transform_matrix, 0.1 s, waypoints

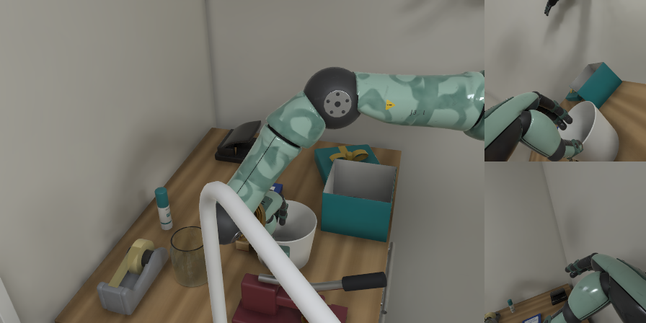R 388 -108 1246, -3 88 -47, 99 10 14, 81, tips 13 -10 103, 18 89 104, 3 90 105. L 306 404 953, 23 -27 -93, -60 71 -36, 26, tips 12 -20 105, 18 -58 105, 4 -59 105. Camera -242 699 1484, 77 -34 -53, -43 -90 -5
right matrix: -0.168 0.985 -0.028 0.388 0.454 0.103 0.885 -0.108 0.875 0.136 -0.465 1.246; gripper: 0.081; thumb: 0.013 -0.010 0.103; index: 0.018 0.089 0.104; middle: 0.003 0.090 0.105
left matrix: -0.763 -0.605 0.230 0.306 -0.647 0.712 -0.274 0.404 0.002 -0.357 -0.934 0.953; gripper: 0.026; thumb: 0.012 -0.020 0.105; index: 0.018 -0.058 0.105; middle: 0.004 -0.059 0.105

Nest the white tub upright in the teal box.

right matrix: -0.168 0.985 -0.028 0.389 0.454 0.102 0.885 -0.108 0.875 0.136 -0.464 1.246
left matrix: -0.751 -0.617 0.236 0.315 -0.660 0.700 -0.271 0.403 0.002 -0.359 -0.933 0.933; index: 0.018 -0.059 0.106; middle: 0.004 -0.059 0.106
